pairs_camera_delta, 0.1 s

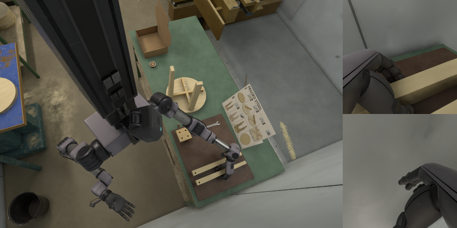R -259 507 1037, 53 -6 -85, 65 67 36, 96, tips 15 -12 123, 26 105 124, 5 106 125, -16 106 122, -40 102 103. L 352 434 1477, -52 50 70, -30 -87 40, 45, tips 15 -17 124, 23 -77 125, 5 -77 126, -13 -76 121, -34 -77 109. Base. Camera 2409, 5 -40 -92

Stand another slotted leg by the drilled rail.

R: position x=+0 y=+0 z=+0 thumb thumb_x=+0 thumb_y=+0 thumb_z=+0 ring ring_x=+0 ring_y=+0 ring_z=+0 | L: position x=+0 y=+0 z=+0 rotation rx=+0.1 ry=+0.1 rz=-0.1 grip=-1 thumb thumb_x=+0 thumb_y=-1 thumb_z=+0 index index_x=+0 index_y=+1 index_z=+0 middle middle_x=+0 middle_y=+1 middle_z=+0 ring ring_x=+0 ring_y=+0 ring_z=+0 little little_x=+0 little_y=+0 little_z=+0 | base forward=+0 left=+0 turn_left=+0.0
